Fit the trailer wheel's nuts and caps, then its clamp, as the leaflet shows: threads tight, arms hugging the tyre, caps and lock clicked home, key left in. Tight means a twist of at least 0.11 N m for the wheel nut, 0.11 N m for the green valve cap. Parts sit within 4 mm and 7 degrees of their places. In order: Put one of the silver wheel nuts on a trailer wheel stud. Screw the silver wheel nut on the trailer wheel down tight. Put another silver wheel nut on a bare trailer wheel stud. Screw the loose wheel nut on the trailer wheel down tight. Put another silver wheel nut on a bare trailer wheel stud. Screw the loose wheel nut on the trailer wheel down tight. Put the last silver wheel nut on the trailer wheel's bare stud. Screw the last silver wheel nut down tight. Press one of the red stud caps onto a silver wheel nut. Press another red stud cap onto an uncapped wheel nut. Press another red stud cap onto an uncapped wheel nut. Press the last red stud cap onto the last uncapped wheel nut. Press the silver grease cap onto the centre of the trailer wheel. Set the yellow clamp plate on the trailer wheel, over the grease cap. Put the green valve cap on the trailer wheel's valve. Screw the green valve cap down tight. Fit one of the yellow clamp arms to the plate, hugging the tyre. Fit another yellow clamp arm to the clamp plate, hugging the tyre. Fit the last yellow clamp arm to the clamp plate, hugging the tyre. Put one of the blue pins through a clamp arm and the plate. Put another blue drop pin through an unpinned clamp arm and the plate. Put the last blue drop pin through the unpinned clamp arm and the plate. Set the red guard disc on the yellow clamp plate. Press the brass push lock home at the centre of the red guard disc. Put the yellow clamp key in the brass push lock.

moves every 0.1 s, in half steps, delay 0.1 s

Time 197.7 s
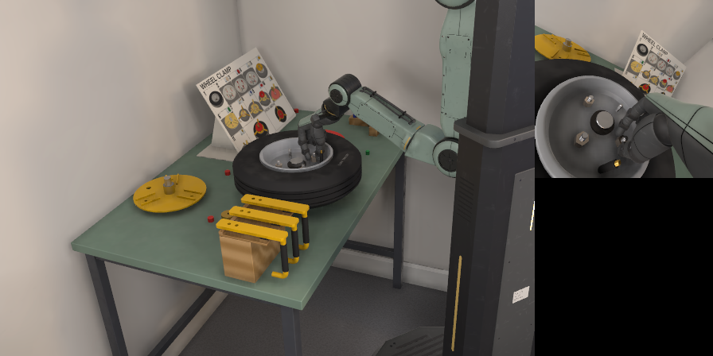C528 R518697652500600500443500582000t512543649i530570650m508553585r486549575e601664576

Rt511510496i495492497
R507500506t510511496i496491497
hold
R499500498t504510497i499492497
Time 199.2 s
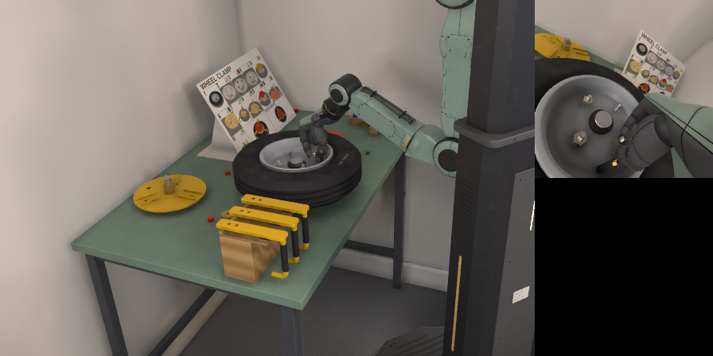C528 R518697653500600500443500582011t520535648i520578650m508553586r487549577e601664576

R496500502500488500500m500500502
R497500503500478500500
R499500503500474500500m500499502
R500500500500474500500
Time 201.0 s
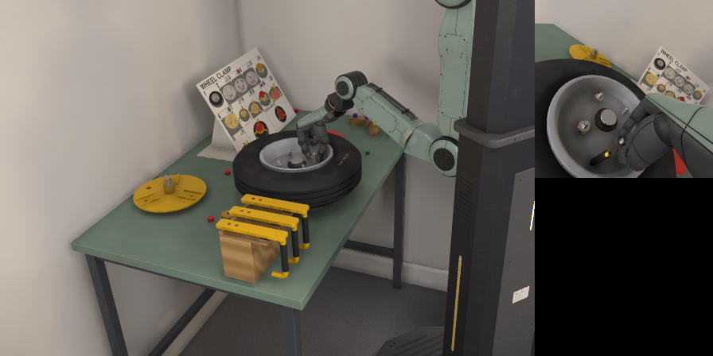C528 R517697653500600500422500562006t520536648i522572650m508552590r486548580e599664577

Rt502524492i504477491m500500496
R500500500500504500500i504478491m500500496r500500496
R500500500500518500500t502524492i504477491m500500496r500500497
R500500500500530500500m500500496r500500497
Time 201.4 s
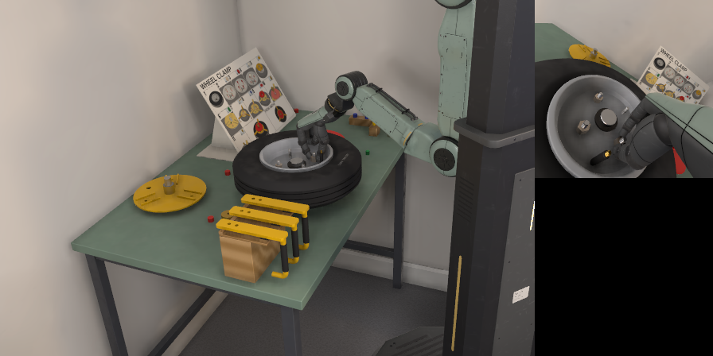C528 R518697653500600500424500565003t519539648i522570650m508552584r487549574e600664577

R500500500500532500500m500500496r500501497
R500500500500532500500
R500500500500534500500t505523492m500500496r500501497
R500500500500534500500
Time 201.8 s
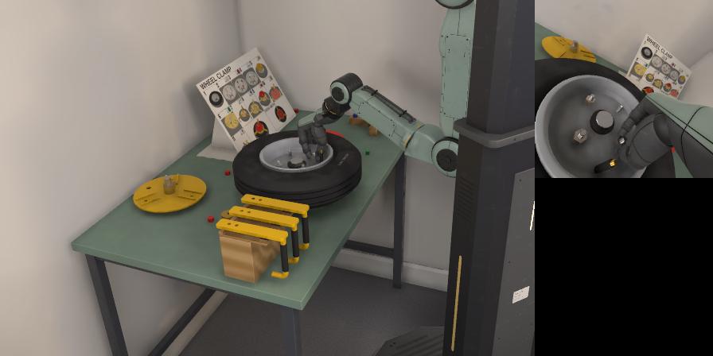C528 R518697653500600500442500582003t516539648i524570650m508552580r486549571e600664576

R502500499500534500500t508523492m500501497r500501497
R502500499500534500500
R502500499499534498500t511523492m500502499r500502499
R502500499499534498500
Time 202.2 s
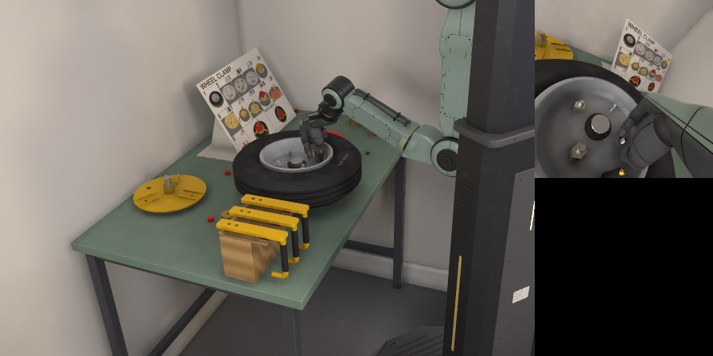C528 R517697653499600500462500593003t514539648i524570650m508553576r486551568e600664577

R502500499499534498500
R502498499500530500500t513523492
R502498499500518500500
Rt515523492
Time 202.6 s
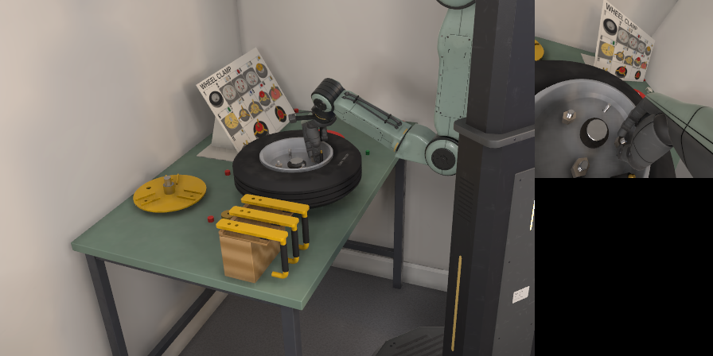C528 R518697653499600500486500599003t514540647i524570650m508554576r486552568e596664580

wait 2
Rt510516495i500485494
Rt503504499i500496499
Rt500499500i500501500
hold
Rt501499500
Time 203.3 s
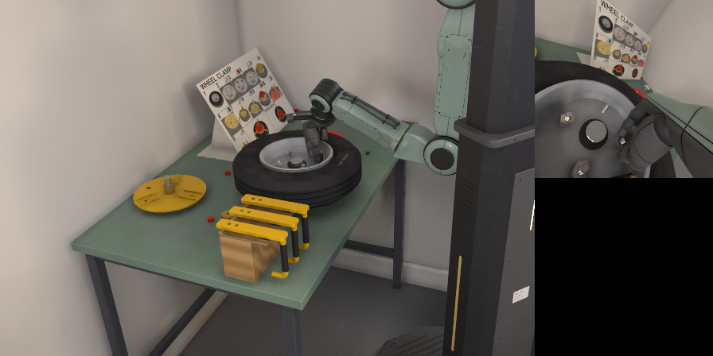C528 R518697653500600500489500599006t513538648i524572650m508554576r486552568e596664580

Ri500500499
Rt500496500i500502500
Rt500496500i500503500
Rt500497500i500503500
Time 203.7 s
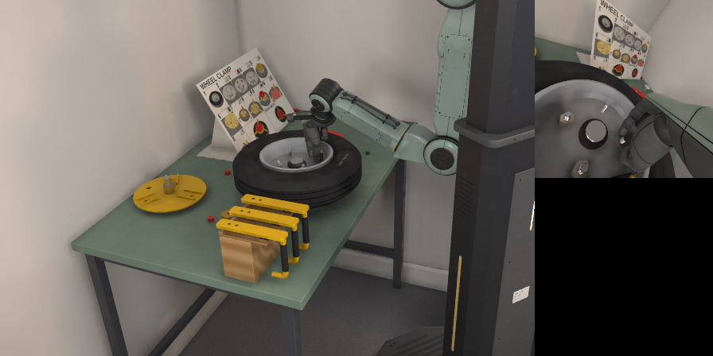C528 R518697653500600500489500599009t514536648i524574650m508554576r486552568e596664580

Rt501500500m500500501r500500501
Rt503500501i498502500m500499506r500498505
Rt504500501i497501500m500500507r500497508
R500496500t504500501i497501500m500500507r500497508
R500490500m500500506r500499506
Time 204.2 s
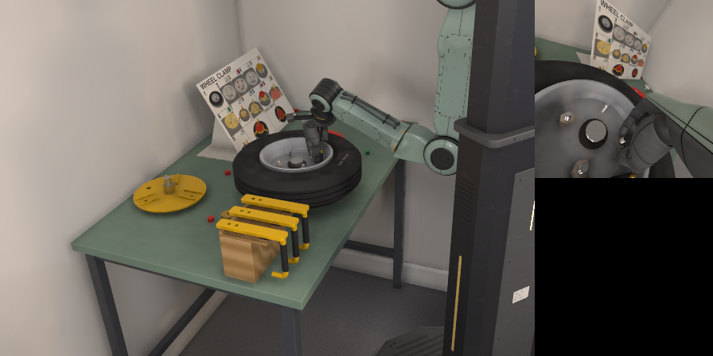C528 R518696653500600500489500599012t517534648i522577650m508554582r487549574e596664580

R500482500m500498505
R500476500t501500500m500499504r500500502
R500472500
R500470500
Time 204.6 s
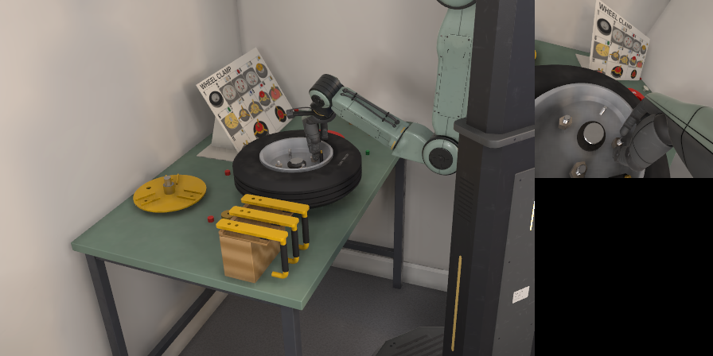C528 R518693653499600500489500599012t519534649i521578650m508552588r487549579e595664581

R504470505t500498500i499503500m500500501
R517468519t500497500i499504500
R533470536499498498500t500497500
R550482555499496498500
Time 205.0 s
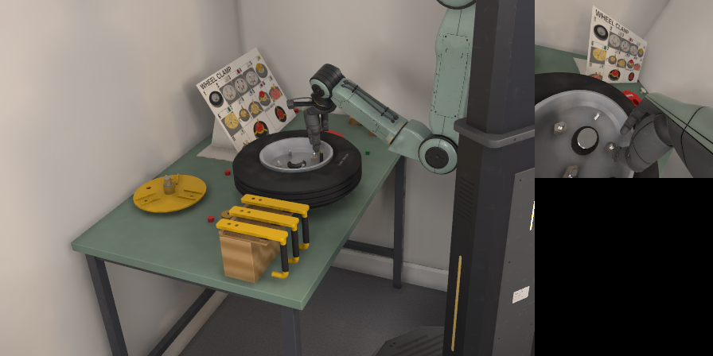C528 R520685656500600500488500599015t519532649i520581650m508552590r487548579e593664582

R561496567500496500500
R567500571500496500500
R568500573502496499500
R569500575502496499500
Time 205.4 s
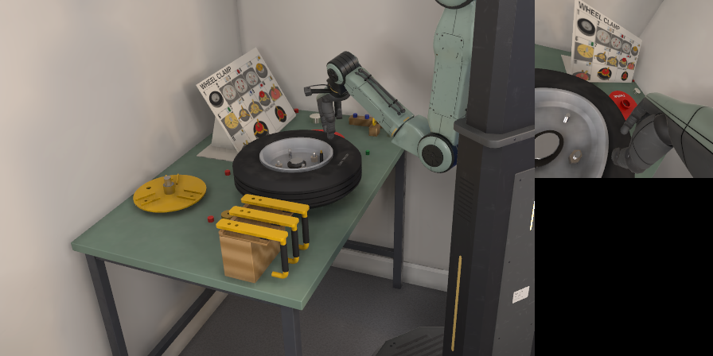C528 R532684668500600499485501599017t519531649i520581650m508552590r487548579e594664583

R568500573
R568500573502498499500
R569500575502496499500
R569500575502496499500
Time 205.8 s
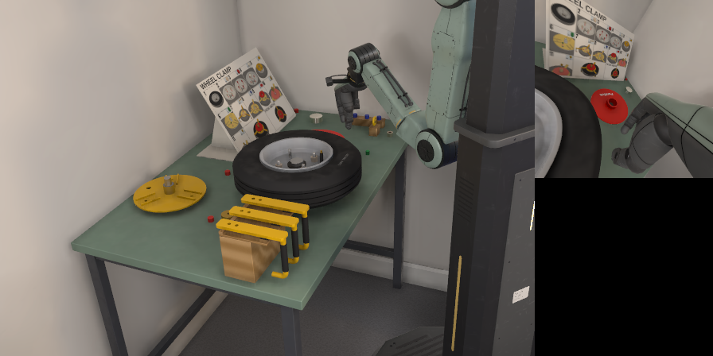C528 R549684687500600499482501598017t519531649i520581650m508552590r487548579e593664590

R566500574502496499500
R568500573
R568500573502498499500
R566502574502496499500
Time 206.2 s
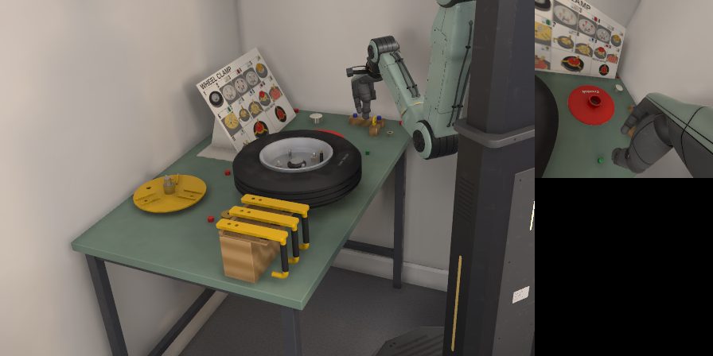C528 R564684703500600499479501598017t519531649i520581650m508552590r487548579e593662601

R566508574502496499500
R566518572502496499500
R564530568502496499500
R559548562
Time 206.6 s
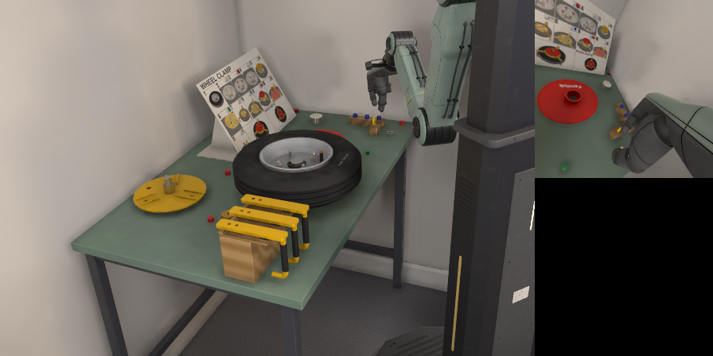C528 R579687720500600499476501597017t519531649i520582650m508552590r487548579e596659613

R549562553502498499500
R534570538502496499500
R521568524
R511562511
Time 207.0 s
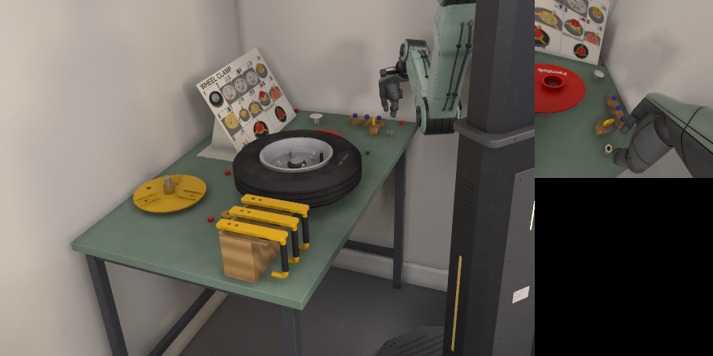C528 R588701730500600499473501596017t519531649i520582650m508552590r487548579e599657618

R503548503
R497536499
R497524497502498499500
hold
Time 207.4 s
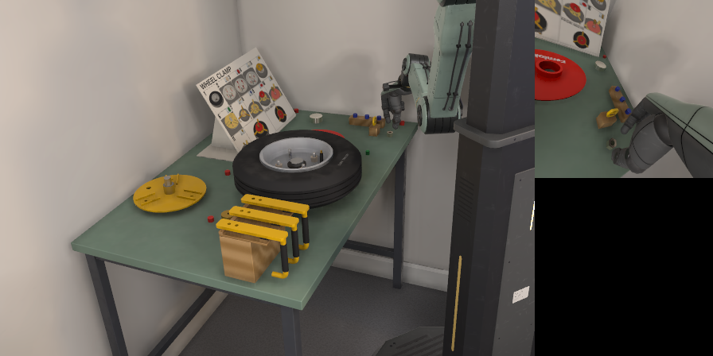C528 R589710731500600499473501596017t519531649i520582650m508552590r487548579e599657618

hold
R500500500
hold
R498504501
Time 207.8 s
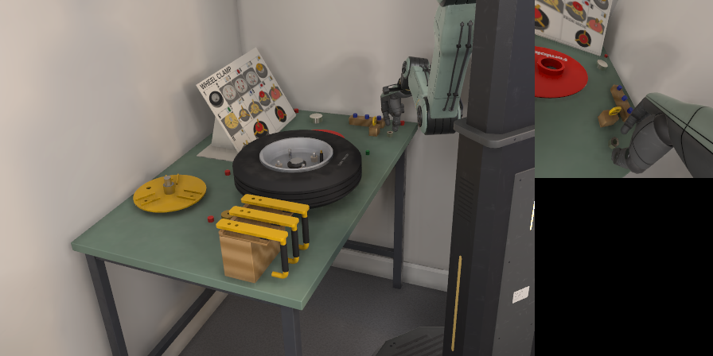C528 R589711731500600500472500596017t519531649i520582650m508552590r487548579e599657617

R499512503500502500500
R499518503
R500522504501502502500
R498522505
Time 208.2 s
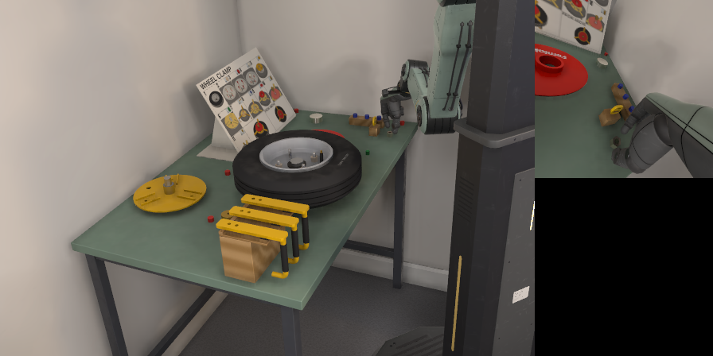C528 R589714731500600500473500596017t519531649i520582650m508552590r487548579e599657618

R497516503
R496512502t500504500i500498500
R496510500t500506500i500495500
R497508499t500506500
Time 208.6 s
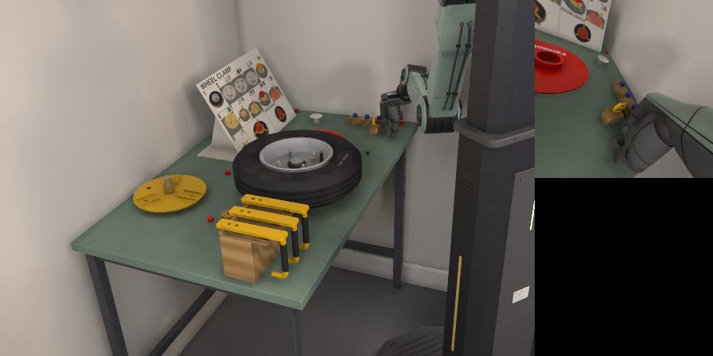C528 R589718732499600500474500597015t519533649i520580650m508552590r487548579e599656618

R500506500t500505500i500495500
R500502500t500505500i500495500
Rt500505500i501495500
Rt500505500i501494500
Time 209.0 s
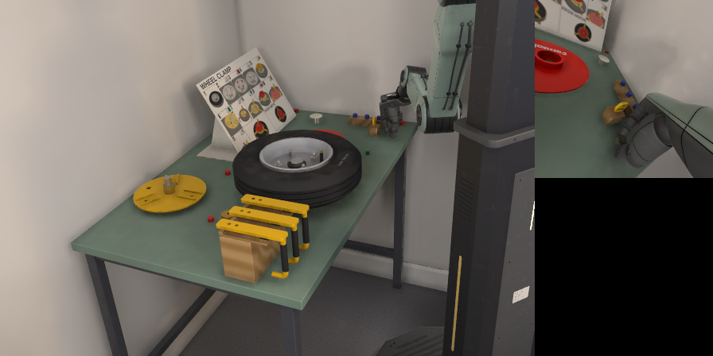C528 R588718732499600500474500597005t519539649i521575651m508552590r487548579e599656618

Rt501503499i501496499
Rt501507497i501493497m500500497r500500498
Rt501511496i501489496m500499496r500500496
Ri501490497m500500496
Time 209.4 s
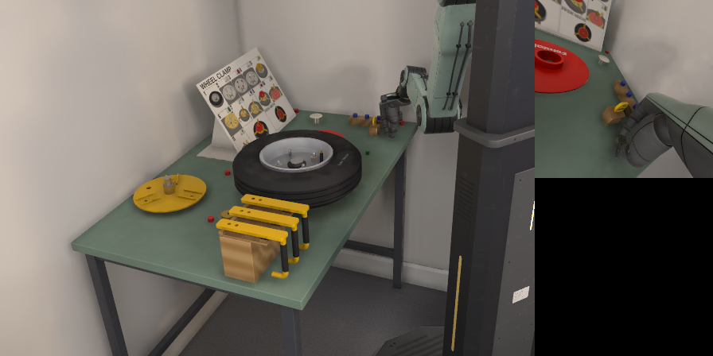C528 R588718732499600500474500597004t519540648i521573650m508552587r487549577e599657618

Rt501511497i502489497m500500496r500500497
R500500500m500500496r500500497
Rm500500496r500500497
Rm500500496r500501497
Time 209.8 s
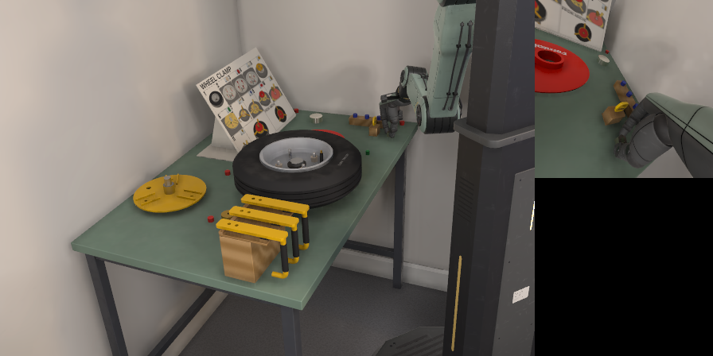C528 R588718732499600500474500597003t519540648i521573650m508552583r487549574e599657618

Rm500500496r500501497
hold
Rm500501497r500501497
hold
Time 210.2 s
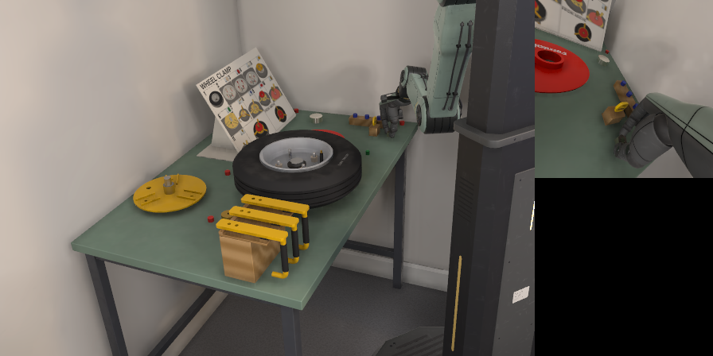C528 R588718732499600500474500597003t519540648i521573650m508553578r487550570e599657618

hold
R502494499t502511497m500501499r500502499
R504486498
R506478498
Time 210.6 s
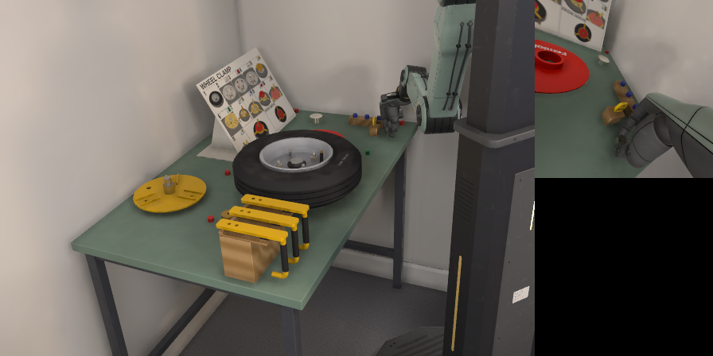C528 R588718732499600500474500597004t519540648i521573650m508554576r486552568e599657618

R505470496
R503462497
R500456496499498498500
R495446493499490498500
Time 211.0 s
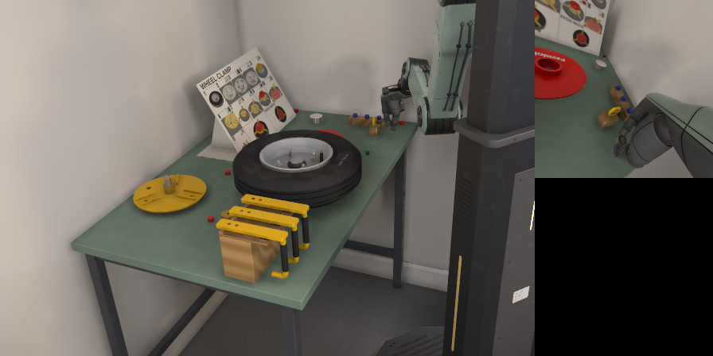C528 R589709731500600500473500596004t520540648i521573650m508554576r486552568e599657617

R487436490500480500500
R474424481498472501500
R459420470498466501500
R443426459498464501500
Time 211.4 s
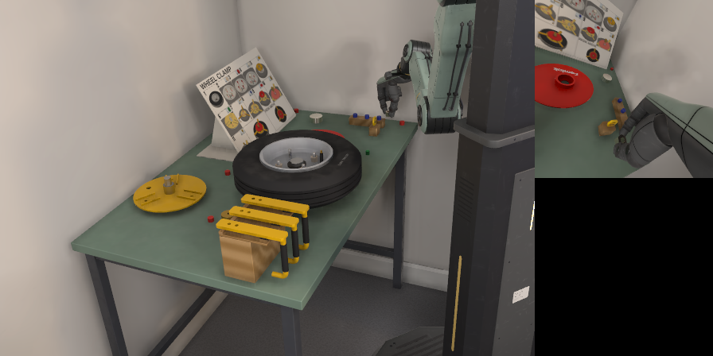C528 R584693727500600501455499589004t520540648i521573650m508554576r486552568e599657618

R431440451498464501500
R422456444498464501500
R418468439498462501500
R416482436498462501500
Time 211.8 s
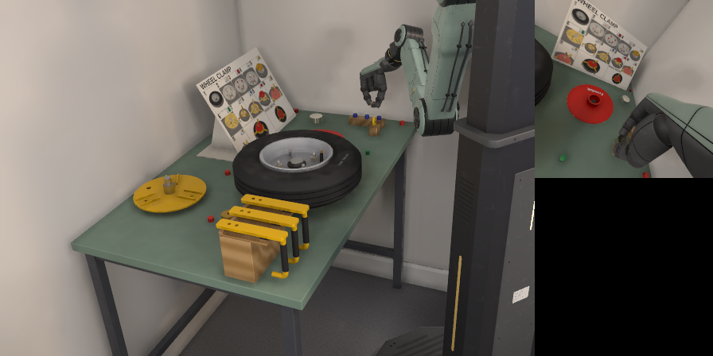C528 R570683717500600501435499576004t520540648i521573650m508554576r486552568e597657617

R413492435498462501500
R413498435498464501500
R413502435496464502500
R412502436496462502500
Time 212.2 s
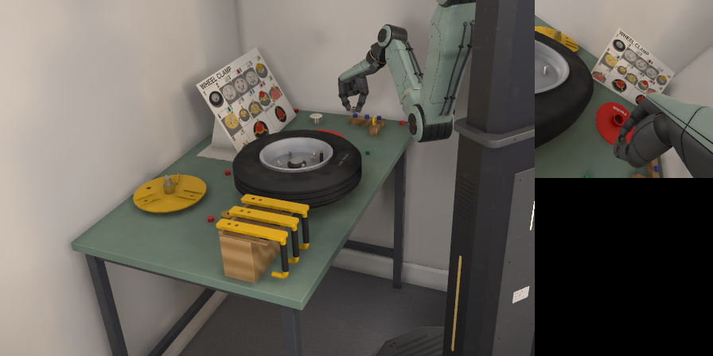C528 R549682701501600501415500553004t520540648i521573650m508554576r486552568e592659611

R414500437498462501500
R414500437499464503500
R413500435499464503500
R413500435498464501500
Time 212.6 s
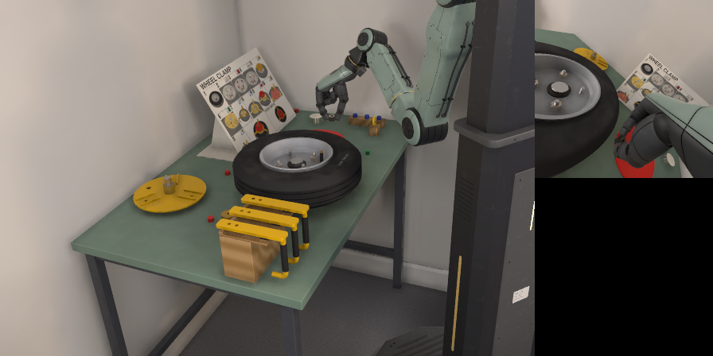C528 R533682688500600501405500531004t520540648i521573650m508554576r486552568e588659609

R413500435498464501500
R413502435498464501500
R414502437499464503500
R418502441499466503500
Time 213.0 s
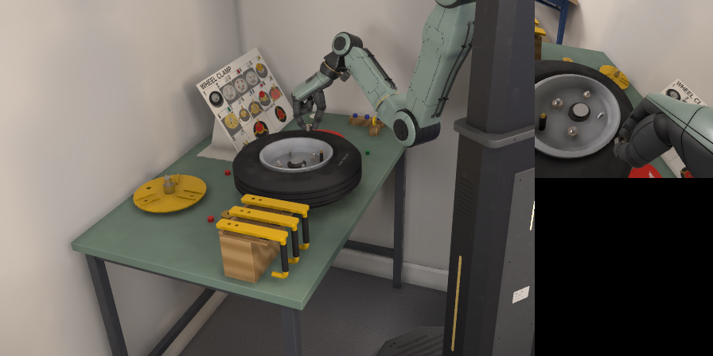C528 R512682672501600501400501501004t520540648i521573650m508554576r486552568e581659609

R430508447498470501500
R452524464498476501500
R474534481499484503500
R491524493
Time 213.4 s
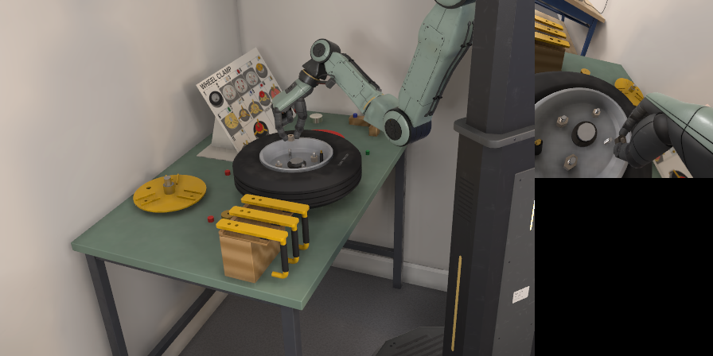C528 R501686664501600500402501482004t520540648i521573650m508554576r486552568e576658609

hold
hold
hold
R500504496
